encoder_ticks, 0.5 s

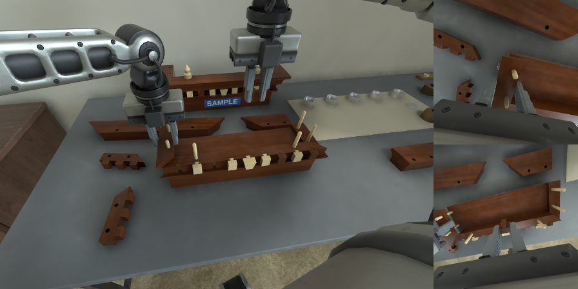R joints 119 57 -102 109 -72 96 67, 401 -250 1016, 0 0 -100, -26 -97 0, 19. L joints 100 2 -102 75 -77 82 55, 458 -49 911, 0 0 -100, -26 -96 0, 35. Torso joints 352. Base. Head -24 46. Camera 114 -33 1226, 64 -28 -72, -41 -91 0
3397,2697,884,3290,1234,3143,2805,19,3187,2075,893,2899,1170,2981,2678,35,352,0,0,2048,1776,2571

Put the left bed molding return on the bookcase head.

3397,2697,884,3290,1234,3143,2805,0,3173,2073,884,2900,1159,2967,2681,0,352,0,0,2048,1777,2571
